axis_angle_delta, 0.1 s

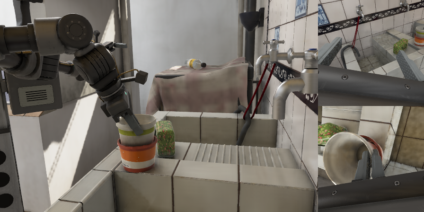R 246 -620 418, 50 5 -87, -35 -90 -25, 6. L 445 27 613, 38 -92 -7, -87 -33 -37, 110. Camera -36 -1254 636, 47 85 -22, 87 -49 -4

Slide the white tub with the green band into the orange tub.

right position: 0.0 0.0 -2.0; gripper: 0.0
left position: 0.0 0.0 0.0
